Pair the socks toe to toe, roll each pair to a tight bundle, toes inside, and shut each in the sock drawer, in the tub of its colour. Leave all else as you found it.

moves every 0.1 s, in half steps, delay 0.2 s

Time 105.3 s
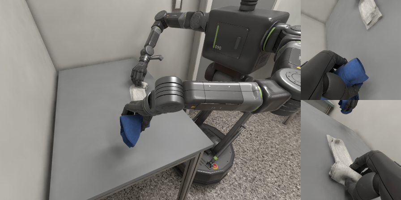C538 R485624449488591460472458413007t516543620i518566625m504565625r488562622l472562609e525556553 L489600340474595485549500413016t515468624i521437625m504437625r488442622l473440610e587554330

R501502498474500508500t505530482i505472489m501487494r500497500e575610513
R502502501477502507500t504531482i500471488m501486494
R502500501487502505500t501533481i491473489m501484494r500496499l500498500
R501492494499498502500t502532481i495471488
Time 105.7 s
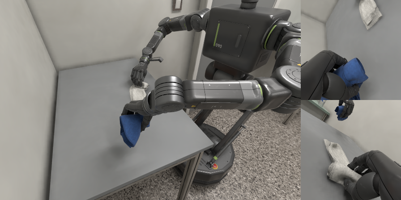C538 R485624449484584448474446420007t520542620i528565626m504564625r487560622l472560609e536573555 L489600340473595485549500413016t515468624i521437625m504437625r488442622l473440610e587554330

R500490491507496499500e473472497
R500488489512496497500t503531481i505470488r500498500e459452495
R503488488515496496500e453442493
R501486492515498496500r500498500
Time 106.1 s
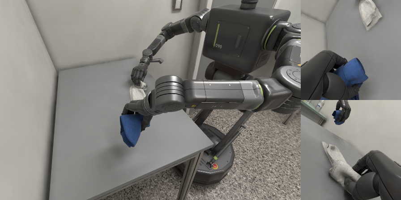C538 R484623448484584448475445420005t519544620i515566626m503562626r487558622l472558609e533570555 L489600340473595485549500413016t515468624i521437625m504437625r488442622l473440610e587554330

R501486492515496496500t501532480i500469487m501485493l500499500
R501486492515496496500
R502484496515496496500r501498500
R502484496515498496500t500533480
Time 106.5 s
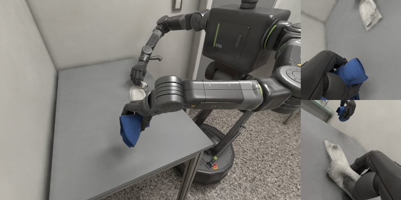C538 R484622446488589456476455414005t521543621i521566626m504562626r487556622l472557609e524558552 L489600340473595485549500413016t515468624i521437625m504437625r488442622l473440610e587554330

R502486496515498496500
R501484487527494494500
R498480480544490489500t500534479i499469487
R494474473556488487500e449542441
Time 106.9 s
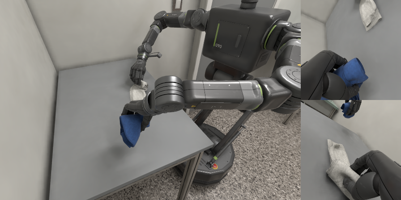C538 R484620446491594466477465409005t521543621i521566626m504561625r488556622l472557609e521555550 L489600340473595485549500413016t515468624i521437625m504437625r488442622l473440610e587554330

R493474471564488489500l500499500
R497480468570484489500t500535478r500499499
R498484464576484490500
R500492461585480491500r500499500
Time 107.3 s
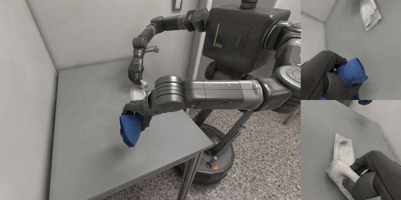C538 R483616442501600503484503401005t522542622i521565626m504560625r488555622l472556609e509565534 L489600340473595485549500413016t515468624i521437625m504437625r488442622l473440610e587554330

R501502457592476494500i499470487
R503512458589474497500m500487494
R504520460576474501500t500537477e474488334
R505528467549478502500i499470487r500499500l500499500e489482386
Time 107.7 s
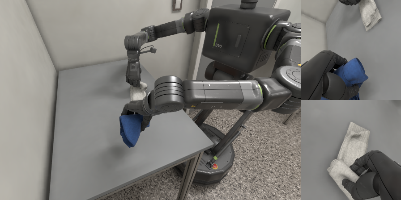C538 R482615437501582557498557418005t522541622i521564626m504559624r488554622l472556609e496568499 L489600340473595485549500413016t515468624i521437625m504437625r488442622l473440610e587554330

R504532476523480501500t499537477e498488436
R503526488506486501500t498534481i499473489m502490496l500500501
R501510498t495519492i500483494m501495498r500503500l500503501
R503498499t493498501i500496499m501503501r500508500l500508500
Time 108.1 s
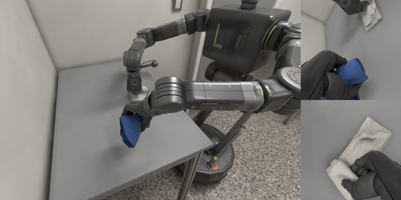C538 R482620431490561578508579439004t523540622i520563626m503557624r488553622l472555609e495566483 L489600340473595485549500413016t515468624i521437625m504437625r488442622l473440610e588554330

R502492495t492495501i499497499r500506500l501505500
R504492486t491490500i500501499m500506500r500508500l500507500
R505490478t493494500i500500499m500503500r500503500l500504500
R507490470t495494500i501503500m500506500r500505500l500505500
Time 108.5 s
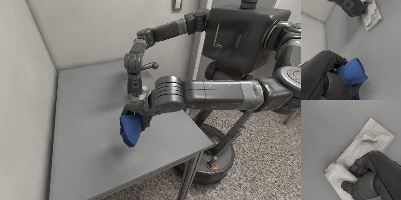C538 R482620430489561578508579439013t518533625i521562626m504561625r488560622l472562609e495566482 L489600340473595485549500413016t515468624i521437625m504437625r488442622l473440610e588554330

R507488464t497494500i501504500m500504500r500504500l500505500
R507484464t500496500i500503500m500502500
R507480464t502501500i500501500r500501500l500501500
R505466483479500497500t503498500i500505500m500505500r500505500l500505500
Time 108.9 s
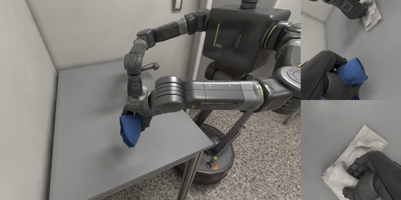C538 R483618424489561578509579439026t512525624i521566625m504567625r488566622l472568609e495565475 L489600340473595485549500413016t515468624i521437625m504437625r488442622l473440610e588554330

R500448509450502495500t502492500i500511500m500510500r500511500l500511500
R494440539425504491500t501491500m500510500
R493446556413504490500
R494458565406504490500m500502500e538508704
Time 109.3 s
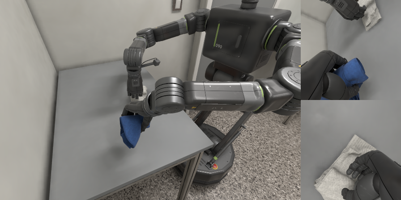C538 R483611421491577564510564424038t515521624i521574625m504574625r488574622l472576610e494564489 L489600340473595485549500413016t515468624i521437625m504437625r488442622l473440610e588554330

R493466567406504490500
R493472567409504489500
R494476563413504488500
R493482547435506494500
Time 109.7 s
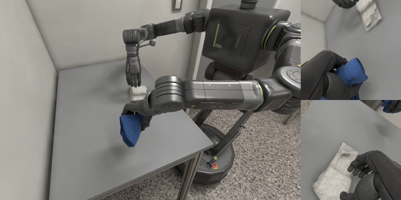C538 R482605431499600507511507401045t515517624i521577625m504577625r488578622l472580609e505565528 L489600341473595485549500413016t515468624i521437625m504437625r488442622l473440610e588554330

R493490525466506498500
R498496505489502500500
R501498498
hold
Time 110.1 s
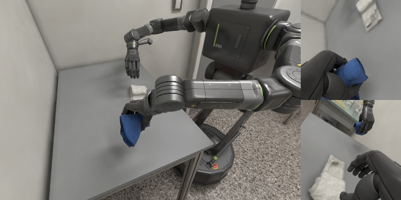C538 R481602437502595470508470405046t515517624i521577625m504577625r488578622l472580609e513562541 L489600341473595485549500413016t515468624i521437625m504437625r488442622l473440610e587554330

hold
hold
R504498502
R504498502
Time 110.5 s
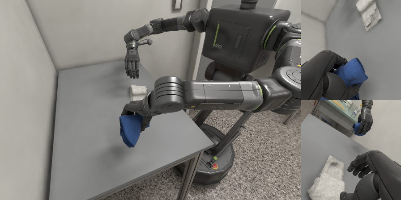C538 R481602437502595470508470405046t515517624i521577625m504577625r488578622l472580609e513562541 L489600340473595485549500413016t515468624i521437625m504437625r488442622l473440610e587554330

hold
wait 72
R504504500502502501500
R511534505506508501500t500494500i500506500m500506500r500506499l500505500
R519566511513514501500
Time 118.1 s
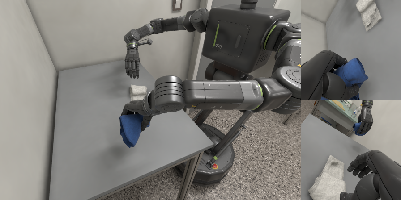C538 R481602437502595470508470405046t515517624i521577625m504577625r488578622l472580609e514562541 L489600340473595485549500413016t515468624i521437625m504437625r488442622l473440610e587554330

R523584512515518500500l500505500
R520582509513518499500
R513568506
R508550501504504502500t500502500i500497500m500497500r500497500l501498500
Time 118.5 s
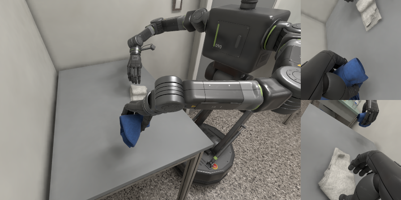C538 R484615440500598478498478402057t515511624i521583625m504583625r488583621l472585610e515563543 L489600340473595485549500413016t515468624i521437625m504437625r488442622l473440610e587554330

R503528499499500502500t501508500i500496500m500498500r500494500l501493500
R502510496497500501500t500503500i500498500m500498500r500498500l500499500
R502500495t500506500i500497500m500498500r500495500l500496500
R502500495496500500500t501518497i500490499m500494499r500495500l500496500
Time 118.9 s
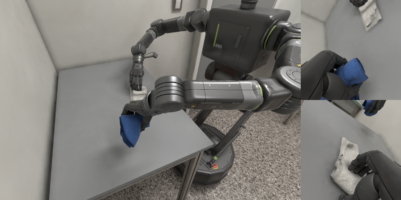C538 R485624440499598480495479402051t515515624i521580625m504581625r488580621l473581610e516566542 L489600340473595485549500413016t515468624i521437625m504437625r488442622l473440610e587554330

R502502495496500500500t503532492i499482497m500490498
R502500495494500499500t505543482i499474494m501485497r500495500l500495500
R502498495494500499500t504532485i499478494m501486497r500493500l500493500
R502500496493500501500t502516494i500484496m500489499r500491500l500491500
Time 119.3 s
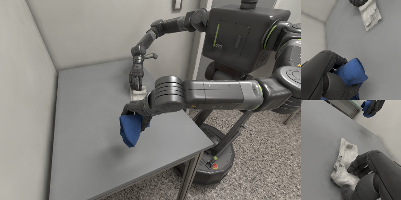C538 R485624439499597477495477403018t517538620i521569624m504574624r488575621l473577610e516566542 L489600340473595485549500413016t515468624i521437625m504437625r488442622l473440610e587554330

R502500496493500501500t500507498i500486497m500492499l500492499
R502500496493500501500t500502500i500489498m500494500r500494500l500494499
R502500495493500501500t499498502i500492499m500496500r500495500l500495500
R502500495491500500500t499500501i500492498m500495499r500495500
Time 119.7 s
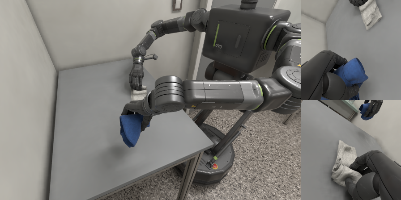C538 R485624438499596472495472404008t517544619i521566625m504567624r488566621l473567609e516567542 L489600340473595485549500413016t515468624i521437625m504437625r488442622l473440610e587554330

R502502495489500500500t500510497i499488497m500493499l500497500
R502502495487500501500t501516494i499487496m500493498r500497500
R504502495484500502500t503528485i499479492m501490496
R502502495482500501500t504530483i499477491m501488496r500497500l500498500e513516506
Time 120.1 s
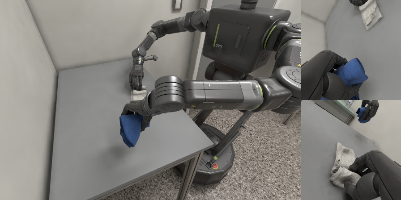C538 R485624437498594465495465406008t517540621i521564625m504564625r488562622l472563609e518568543 L489600340473595485549500413016t515468624i521437625m504437625r488442622l473440610e587554330

R502502496478500501500t504531482i499475490m501488495
R502502496473500501500m500487495
R503502497469500502500t504531481i500473489r500497499l500498500
R502500496471500501500m500486495
